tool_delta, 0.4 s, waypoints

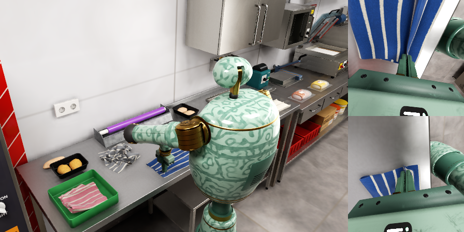R 209 1083 1525, -2 100 2, 67 3 -74, 2. L -26 1080 1318, -2 100 3, 67 4 -74, 2. Base. Camera 1105, 1 48 88, 100 -3 0

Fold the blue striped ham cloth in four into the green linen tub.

R500498501500500500498 L500498501500500500498 B500500500
